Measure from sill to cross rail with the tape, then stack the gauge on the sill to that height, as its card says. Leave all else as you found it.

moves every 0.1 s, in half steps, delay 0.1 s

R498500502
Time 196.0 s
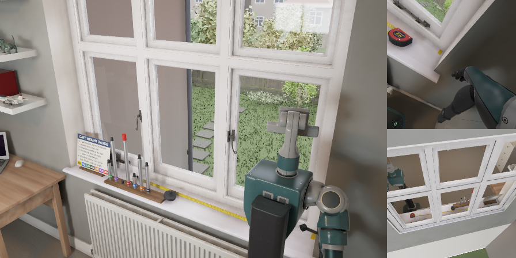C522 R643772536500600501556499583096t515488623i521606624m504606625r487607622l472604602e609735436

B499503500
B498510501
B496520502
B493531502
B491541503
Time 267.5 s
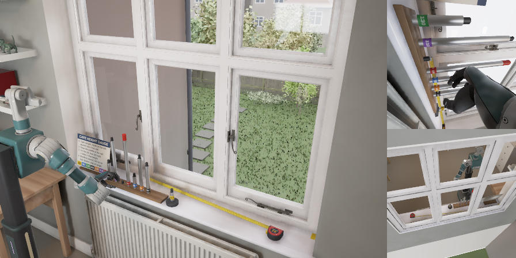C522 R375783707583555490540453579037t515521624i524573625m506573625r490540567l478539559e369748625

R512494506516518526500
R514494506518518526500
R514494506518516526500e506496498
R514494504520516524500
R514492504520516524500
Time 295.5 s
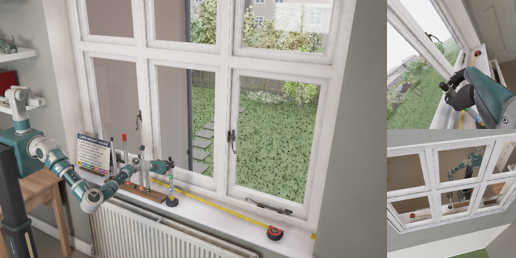C522 R463732681550530581585500448018t515531624i524564625m506565625r490543556l478542551e373733587

hold
hold
hold
hold
hold
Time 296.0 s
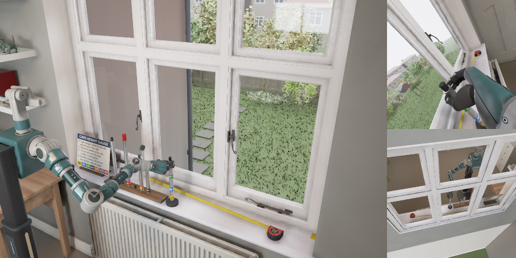C522 R463732681550530581585500448018t515531624i524564625m506565625r490543556l478542551e373733588

Rt502526490i498489497m499486494
Rt501512497i499495499m500493498
Rt500499500i501500500m501500500
Rt500499500i500501500m500501500
R496498498t500499500i500502500m500502500
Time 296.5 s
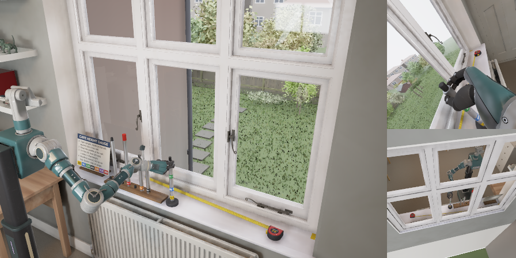C522 R463732681550530581585500448021t515529624i525565625m507565625r490543556l478542551e373733588

Rt500499500i500502500m499502500
Rt500497500i500504500m500504500
Rt500490500i500509500m500509500r500498503l500498504
Rt500489500i499509500m500509500r500497504l500499503
Rr500498507l501498506
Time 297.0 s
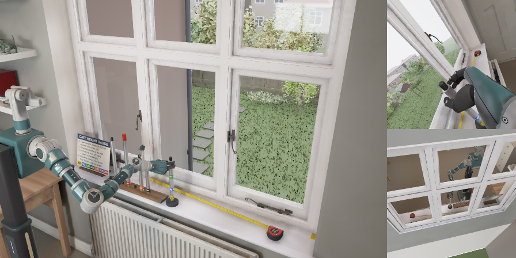C522 R463732681550530581585500448035t515523624i525573625m506573625r490542558l478541553e373733587

Rl501499504
Rr500499503l500500503
Rr500500502l500500502
R494494494r500500502
R490488488
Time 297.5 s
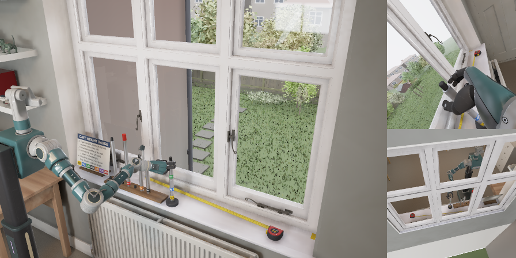C522 R463731681550530581585500448045t515517624i524577625m506577625r490540564l478539558e372733587

R482476472r500500502l501500501
R474464456r500500501
R460470462498500502500e484482456
R450490480e482494470
R440520508496500502500e478514490
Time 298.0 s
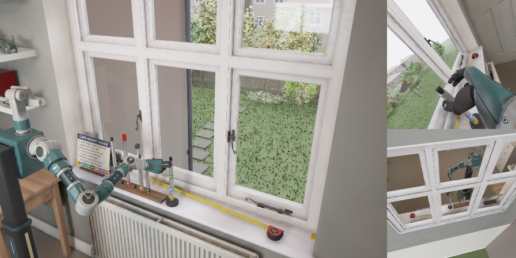C522 R455726673550531581585500448045t515517624i524577625m506577625r490540566l479539559e368730578

R428548532494500504500e476532508
R422560545492500504500e476542520
R420564547492498504500t500501500i500499500m500499500e474544524
R420562547494498504500e472544526
R420562545494500504500e470544530
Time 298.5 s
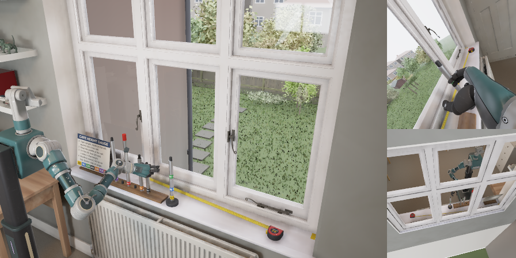C522 R437740683548538579585500448045t515517624i524577625m506577625r490540566l479539559e363739582

R422562545494500504500t500502500i500499500m500499500e468542532
R426558544494498504500t500509499i500495499m500495499r500500499l500500499e468540532
R442544534494498502500t500503500i500497500m500497500r501500500l500500501e474530526
R462530520496498502500t500506499i500497499m500497499r500500499l500499500e484518516
R480514510t500498501i500501501m500500501r500500501l500500501e492508506
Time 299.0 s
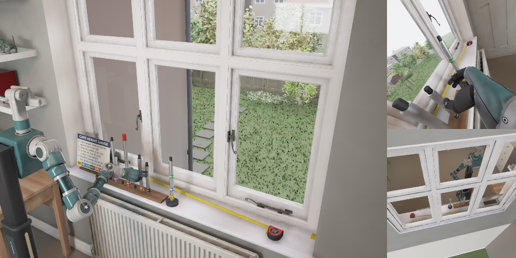C522 R419755693547543577585500448035t515522624i524573625m506573625r490540566l479539559e355750590

R490506504t500503500i500499500m500498500r499500500
Rt500498501i500501501m500500501r500500501
Ri500499500
hold
hold
